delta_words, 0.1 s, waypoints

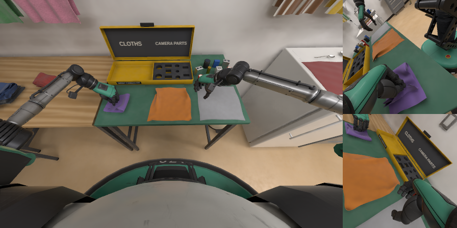R 156 467 396, 0 100 -1, -58 0 82, 46, tips 15 16 124, 21 77 125, 4 77 125, -13 77 122, -27 80 110. L -337 545 388, -9 100 0, -100 -9 1, 0, tips 14 -48 123, 24 -49 125, 4 -48 125, -13 -47 122, -28 -49 109. Base. Head 0 57. Camera 566, 0 87 50, 100 0 0

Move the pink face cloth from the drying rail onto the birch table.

R right 0 tipaway 0 close 1t500500500i500499500m500499501r500500500l500500500 L left 1 up 7t501513501i499490501m499483501r499483501l498483502 B500500500 E501500
